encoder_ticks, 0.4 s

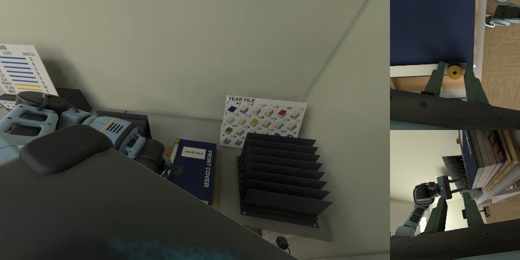R joints -11 24 -26 117 102 -40 -5, 247 -14 146, 29 96 -2, 1 -3 -100, 28. L joints 85 69 -113 135 57 -68 -11, 257 285 109, 1 -2 -100, -100 -7 -1, 33. Torso joints 503. Base. Head 30 45. Camera 103 41 681, 61 35 -71, 50 -87 0
1928,2321,1749,3379,3209,1593,1993,28,3017,2828,758,3586,2694,1279,1918,33,503,0,0,2048,2390,2561

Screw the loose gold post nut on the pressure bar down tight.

1927,2320,1749,3377,3211,1592,1991,28,2958,2834,822,3584,2690,1259,2537,33,504,0,0,2048,2390,2561
